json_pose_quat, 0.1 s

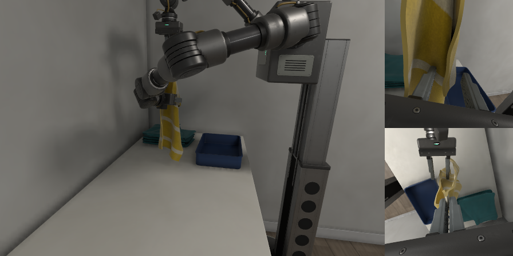R 537 16 547, 0 0 -100, 99 -14 0, 4. L 507 31 340, -34 -92 -18, -94 34 0, 44. Base. Camera 283 1055 503, 13 -95 -27, -99 -14 3
{"right": {"position": [0.537, 0.016, 0.547], "rotation": [0.002, -0.755, -0.656, 0.001], "gripper": 0.004}, "left": {"position": [0.507, 0.031, 0.340], "rotation": [0.525, 0.441, -0.628, 0.368], "gripper": 0.044}, "base": [0.000, 0.000, 0.000]}

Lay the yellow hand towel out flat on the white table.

{"right": {"position": [0.537, 0.016, 0.548], "rotation": [0.002, -0.754, -0.657, 0.001], "gripper": 0.000}, "left": {"position": [0.506, 0.026, 0.339]}}
